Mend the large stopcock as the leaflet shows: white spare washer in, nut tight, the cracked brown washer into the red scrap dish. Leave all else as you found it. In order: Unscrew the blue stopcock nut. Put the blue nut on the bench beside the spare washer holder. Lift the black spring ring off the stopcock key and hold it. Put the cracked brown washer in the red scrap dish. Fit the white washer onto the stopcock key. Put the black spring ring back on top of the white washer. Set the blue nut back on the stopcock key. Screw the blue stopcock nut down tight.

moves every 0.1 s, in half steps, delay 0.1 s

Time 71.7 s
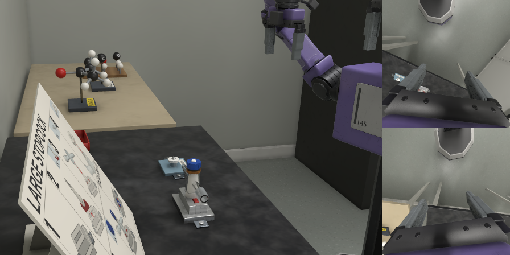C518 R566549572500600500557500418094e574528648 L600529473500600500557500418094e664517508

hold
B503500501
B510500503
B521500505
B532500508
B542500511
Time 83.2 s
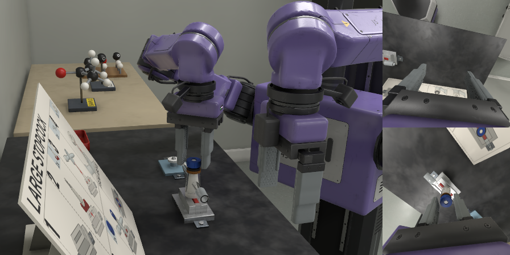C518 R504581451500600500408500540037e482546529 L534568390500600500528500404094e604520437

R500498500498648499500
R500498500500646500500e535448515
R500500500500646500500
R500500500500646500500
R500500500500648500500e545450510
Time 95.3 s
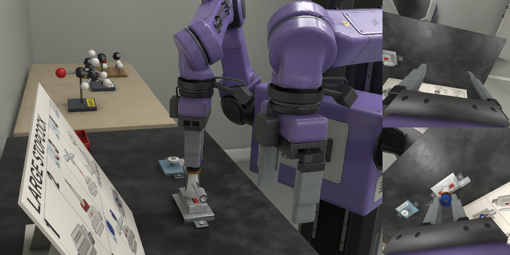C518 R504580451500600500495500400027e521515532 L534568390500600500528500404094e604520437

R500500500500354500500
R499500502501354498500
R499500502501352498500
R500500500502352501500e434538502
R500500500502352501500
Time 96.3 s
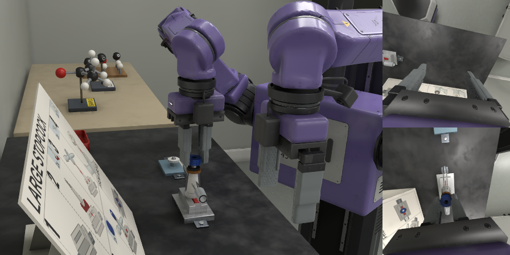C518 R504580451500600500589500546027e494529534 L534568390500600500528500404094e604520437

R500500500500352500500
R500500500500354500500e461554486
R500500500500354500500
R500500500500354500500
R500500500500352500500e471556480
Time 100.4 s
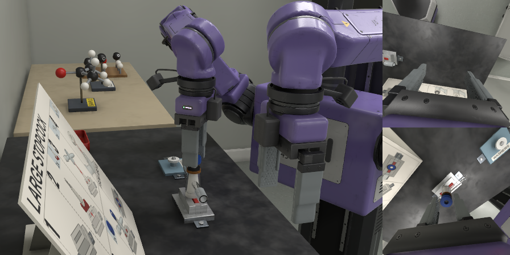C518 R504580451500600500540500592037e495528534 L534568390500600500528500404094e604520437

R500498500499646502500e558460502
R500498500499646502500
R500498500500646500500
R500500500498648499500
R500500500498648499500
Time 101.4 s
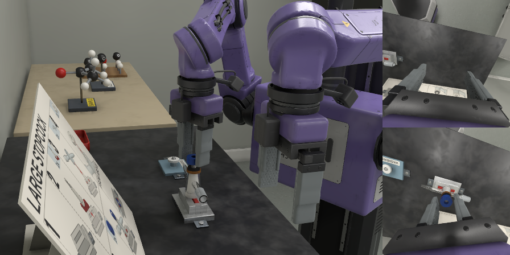C518 R504580451500600500559500420037e522515532 L534568390500600500528500404094e604520437

R500500500500648500500e523498495
R500500500499648502500e508500500
R499500502499646502500e501500503
R500500500500646500500
R500500500498646499500
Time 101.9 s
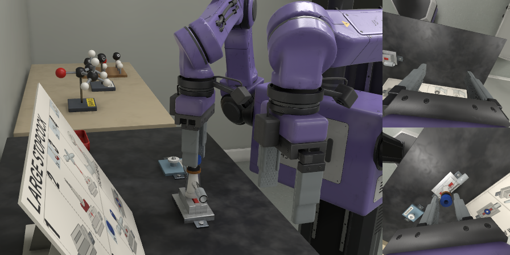C518 R504580451500600500460500408037e527514531 L534568390500600500528500404094e604520437

R500500500498622499500
R500498500499578502500
R502500501500536500500
R499500502
R500500500500502500485
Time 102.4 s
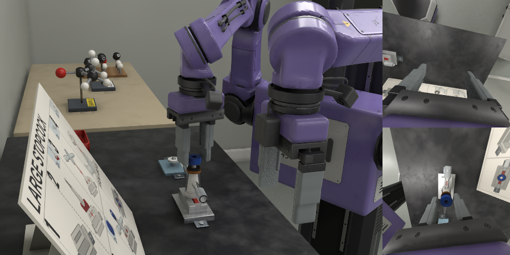C518 R504580451500600500412500452037e534515528 L534568390500600500528500404094e604520437

hold
hold
hold
R500500500500476500494e483498507
R500500500500434500500
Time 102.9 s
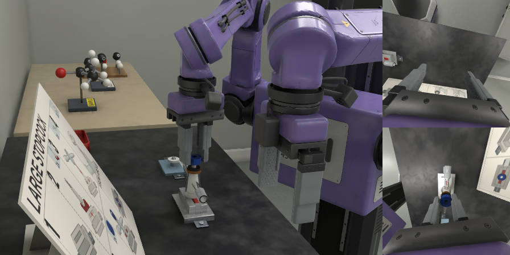C518 R504580451500600500412500452027e535515528 L534568390500600500528500404094e604520437

R500500500500392500500
R500500500501370498500
R500500500501362498500
R500500500501362498500e431508518
R500500500501360498500
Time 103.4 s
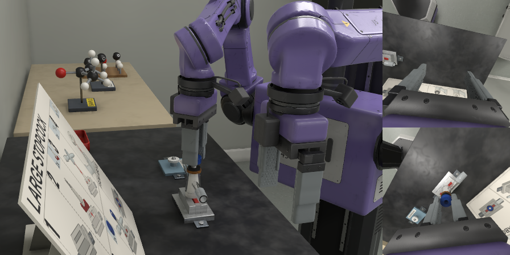C518 R504580451499600500470500405027e526514531 L534568390500600500528500404094e604520437

R499500502500362500500
R499500502500362500500e431520512
R502500501500362500500
R500500500502360501500
R500500500503360499500e434534502
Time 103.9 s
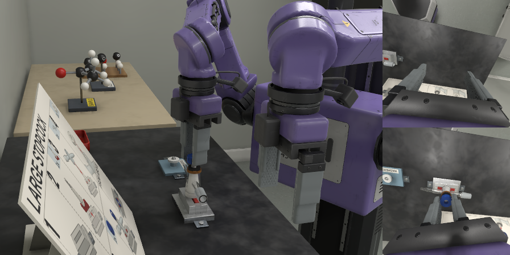C518 R504579451499600499563500422027e512517534 L534568390500600500528500404094e604520437

R500500500503362499500
R500500500502362501500
R500500500500362500500e442540498
R500500500500360500500
R500500500500362500500
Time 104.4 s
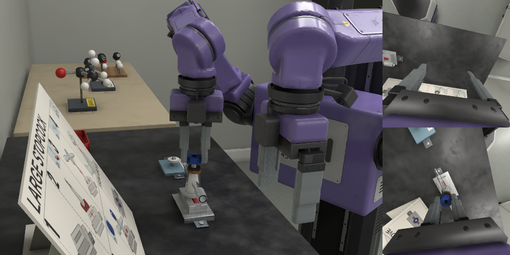C518 R504579451500600500599500510027e500524534 L534568390500600500528500404094e604520437

R498500499500362500500e450546491
R500500500500362500500
R500500500500360500500e456552488
R500500500500360500500
R500500500500362500500e465552485
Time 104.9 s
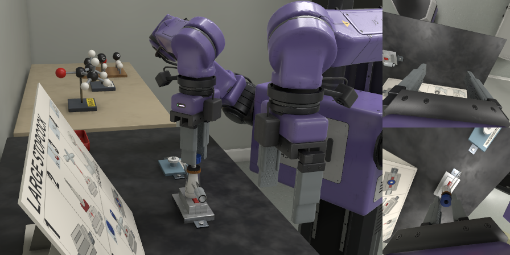C518 R504579451500600500546500589027e489534533 L534568390500600500528500404094e604520437

R500500500500362500500
R500500500500362500500e470554482
R500500500500360500500
R500500500500362500500e477554480
R500500500500362500500
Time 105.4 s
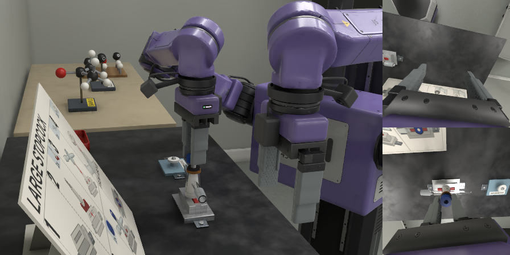C518 R504579451500600500451500587027e483544529 L534568390500600500528500404094e604520437

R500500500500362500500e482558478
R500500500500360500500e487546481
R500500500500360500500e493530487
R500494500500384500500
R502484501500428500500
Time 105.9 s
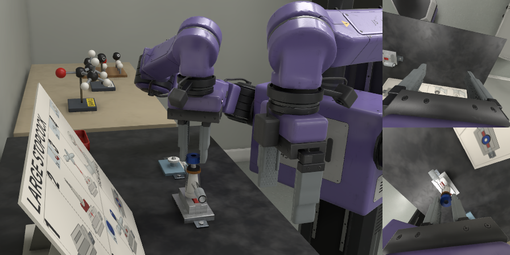C518 R504579451500600500400500507027e480554525 L534568390500600500528500404094e604520437

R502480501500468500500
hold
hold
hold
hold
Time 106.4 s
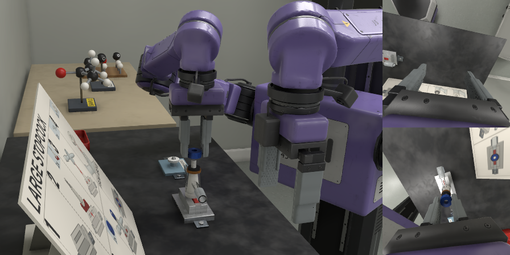C518 R504576451500600500401500485028e481553525 L534568390500600500528500404094e604520437

R500500500500500500490
hold
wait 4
R500488500500544500500
R501476503500586500500
R501468509500622500500
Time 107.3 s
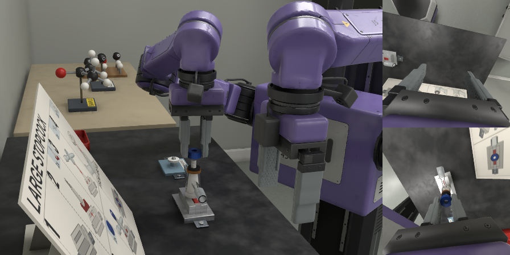C518 R504576451500600500401500488027e481553525 L534568390500600500528500404094e604520437

R504468520497632501500e521428540
R508474534497634501500e517434552
R512480550498634499500e516438564
R515488566500634500500e517438579
R519494579501636498500e518440590
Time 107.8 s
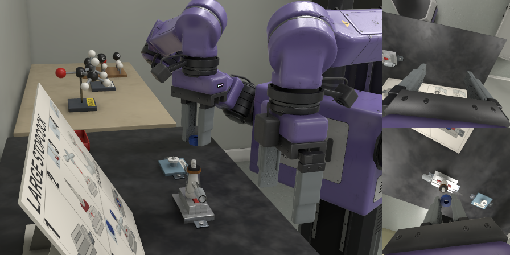C518 R505571455499600499429500571027e485539534 L534568390500600500528500404094e604520437

R522498589501636498500e522444597
R523502595501636498500e526450603
R524504598501634498500e534454605
R522504597500634500500e537462604
R524506598500634500500e518486596
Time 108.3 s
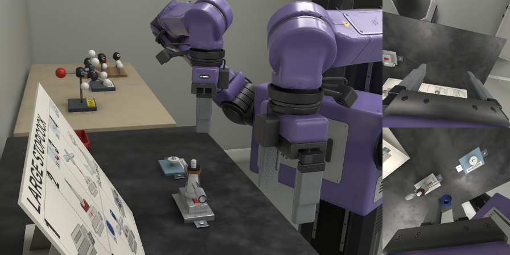C518 R509570473500600499518501598027e489528554 L534568390500600500528500404094e604520437

R524508596501636498500e495512584
R522516591501636498500e473536571
R520526584503636499500e470542562
R515538572503634499500e469544551
R514546561503634499500e472542542
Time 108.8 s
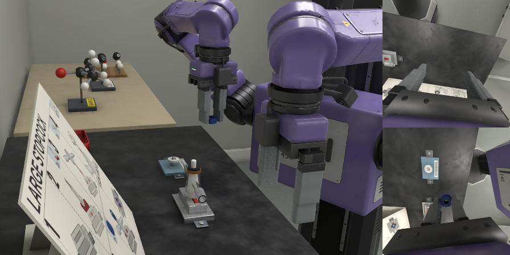C518 R514573492500600499591501541027e489529572 L534568391500600500528500404094e604520437

R510558547500634500500e475540534
R509568537500636500500e483530528
R505580523500636500500e488524519
R504588514501634498500e490520512
R502588507500630500500e494510506
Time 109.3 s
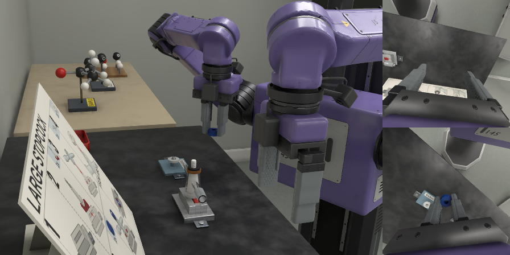C518 R516585502500600500586500449027e484537579 L534568391500600500528500404094e604520437

R501582503498620499500e494508500
R500568500498586499500e487514494
R500556500498546499500e483520493
R500542500e483520493
R500528500
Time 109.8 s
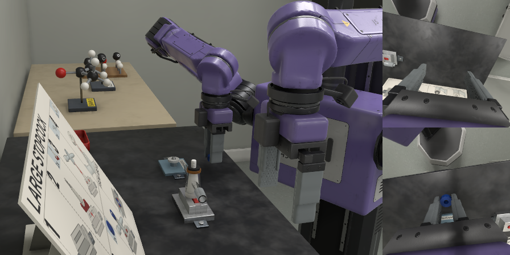C518 R516601502500600500529500404027e482539579 L534568391500600500528500404094e604520437

R500516500
hold
hold
R500500500500500500513
hold
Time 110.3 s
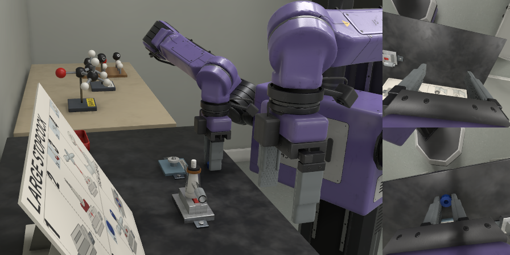C518 R516605502500600500528500404027e481541578 L534568390500600500528500404094e604520437

hold
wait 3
R500484500 L493500517
R500466500 L482502536
R500442500 L469502564
R499424502 L459502584
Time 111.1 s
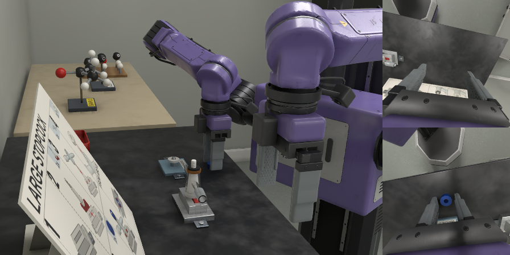C518 R516603502500600500528500404040e481540578 L533569392500600500528500404094e604520438

R501408503e518480508 L449502601
R500400500e512486502 L444504612
R502406501e509488497 L442504618
R500418500e508490494 L441506620
R500438500e504492493 L442506618
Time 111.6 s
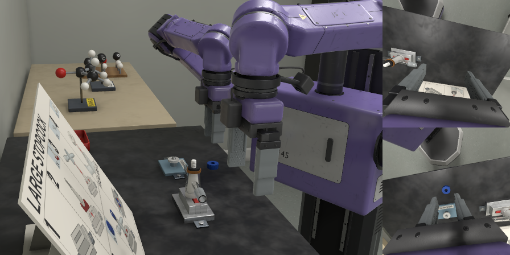C518 R516585502500600499528499404040e485537580 L523569412500600500528500404094e600517447

R500454500e501496490 L441510620
R500474500 L443516616
L443522614e465508537
L449526601e470512516
L455528589e473516498
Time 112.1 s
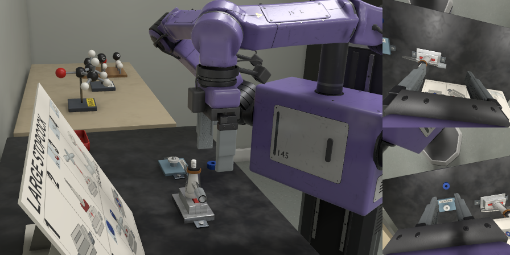C518 R516576502500600500528500404040e485536579 L511572436500600500528500404094e592517457

L467526565e478514495
L477520547e485510502
L487510527499500502500e492504506
hold
L499500504
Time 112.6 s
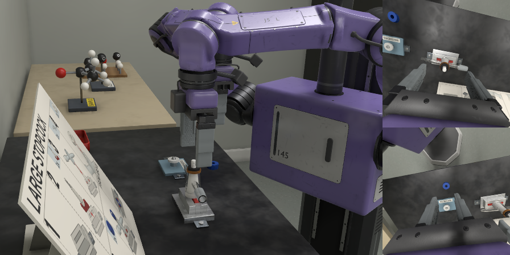C518 R516576502500600500528500404040e485536579 L504576450500600500528500404094e588520458

hold
hold
L500516500500500500460
L500530500500500500460
L501542498500500500460
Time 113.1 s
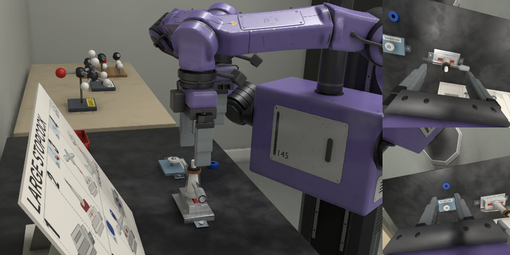C518 R516576502500600500528500404040e485536579 L504577451500600500528500404076e588520458

L501538498
L501526498
hold
L500504500
hold
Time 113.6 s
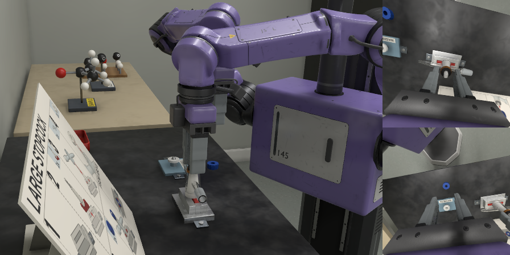C518 R516576502500600500528500404040e485536579 L504583450500600500528500404036e587520458

L500500500500500500481
hold
hold
hold
hold
L500500500500500500493
L500500500500500500504
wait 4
L500482500
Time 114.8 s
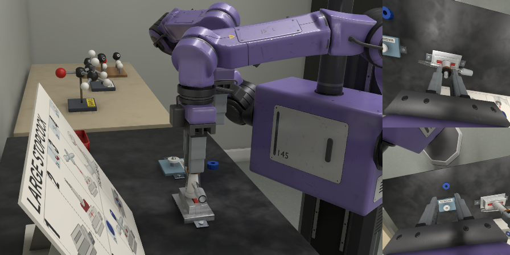C518 R516576502500600500528500404040e485536579 L504584450500600500528500404022e587520458

L500464500
L503446497
L506438489
L516442469
L528450446
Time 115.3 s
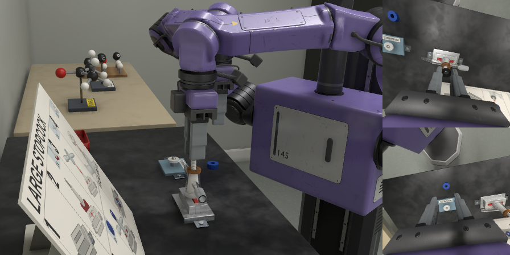C518 R516576502500600500528500404040e485536579 L504575450500600500528500404022e588519458

L543466417
R501500496 L554478393
R497500482 L561488379501500498500
R492500464 L563494373
R486500439 L566498370
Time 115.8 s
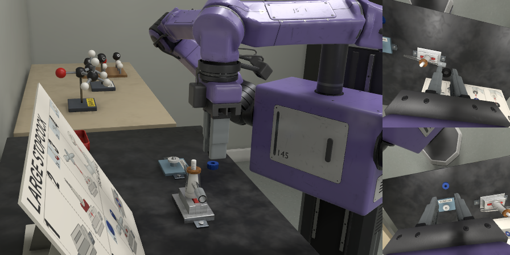C518 R516576501500600500528500404040e485536579 L514569431499600500528500404022e595518451

R480500418 L566498370
R475500398e499480410 L566498370
R473502387e499486397 L565498374
R471502378e501490389 L558498382
R470502375e508494389 L552498395e524520451
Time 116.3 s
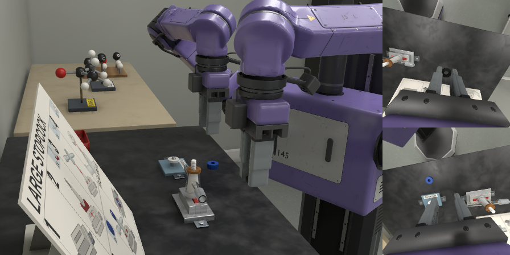C518 R512576483500600500528500404040e485532564 L527568405500600500528500404022e603519440

R471500378e513498391 L540498418
R472500382e516504394 L531498443
R475500394e519508405 L517500467
R478502409e520510416
R482502429e516510436
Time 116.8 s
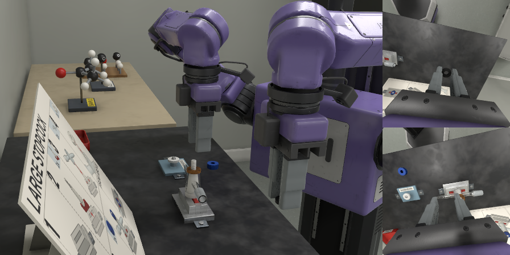C518 R506576459500600501528500404040e488531542 L534568390500600500528500404022e607522432

R488502450e512510454
R493500470
hold
hold
hold
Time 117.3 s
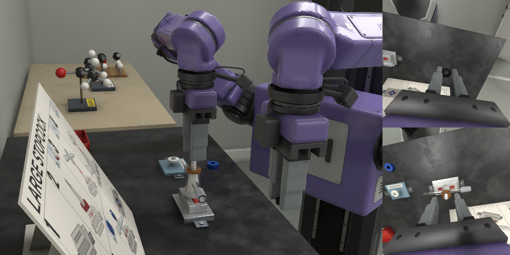C518 R504576451500600500528500404040e491533533 L534568390500600500528500404022e607522432

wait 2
R500510500
R500522500
R500536500
R500540500
R500536500
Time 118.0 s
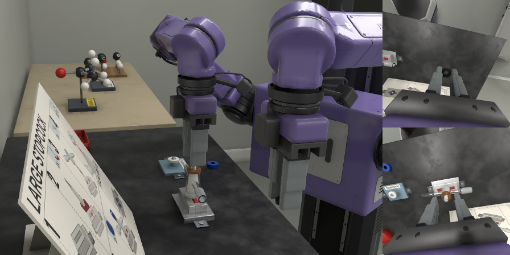C518 R504580451500600500528500404040e490534533 L534568390500600500528500404022e607522432

R500528500
hold
L502498501
hold
R500500500500500500482
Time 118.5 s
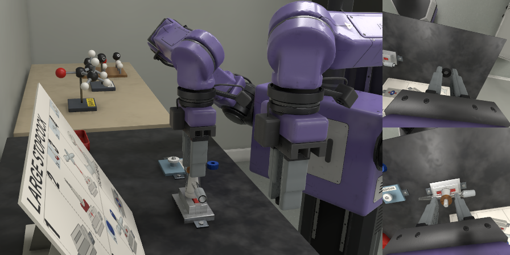C518 R504585450500600500528500404040e488535533 L534568390500600500528500404022e607522432

L500500500
hold
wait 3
R500484500e501498498
R499468502e505494497
R499448502e513486500
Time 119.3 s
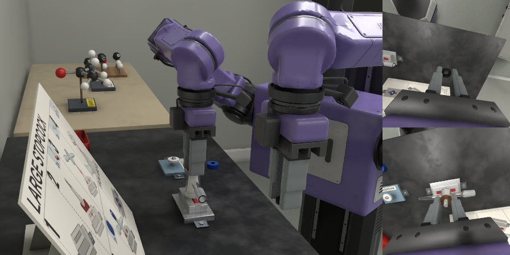C518 R504584450500600500528500404027e488535533 L534568390500600500528500404022e607522432

R496440507e516482503
R484442516e510482514
R469454532e497488529
R446472552e480496550
R427486571e468506568
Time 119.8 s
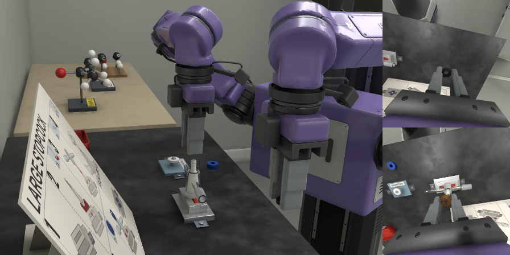C518 R502574452500600500528500404027e490532535 L535568390500600500528500404022e607522432

R413498584e460514582
R408504593502500501500e460522588
R405508596e462526589
R404510598e466530588
R402510597e471534585
